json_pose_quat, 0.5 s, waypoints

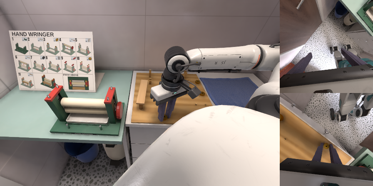R 271 -373 905, 0 0 -100, 35 94 0, 27. L 335 286 1177, 0 0 -100, 0 -100 0, 128. Base. Head -48 42. Camera 126 -62 1332, 50 -55 -67, -74 -67 0
{"right": {"position": [0.271, -0.373, 0.905], "rotation": [0.000, -0.179, -0.984, 0.001], "gripper": 0.027}, "left": {"position": [0.335, 0.286, 1.177], "rotation": [0.001, 1.000, 0.000, 0.001], "gripper": 0.128}, "base": [0.000, 0.000, 0.000], "head": [-0.831, 0.734]}

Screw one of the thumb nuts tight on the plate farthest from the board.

{"right": {"position": [0.272, -0.372, 0.924], "gripper": 0.012}, "left": {"position": [0.335, 0.286, 1.176]}}
